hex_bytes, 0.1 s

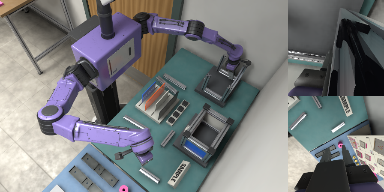R -2 941 287, 1 100 0, 53 0 -84, 38. L 599 1188 916, 22 96 -17, 62 0 78, 24. Base. Camera 1239, 1 84 54, 100 -1 0

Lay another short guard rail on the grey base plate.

80080080080080080099A800801809800800800974800800800
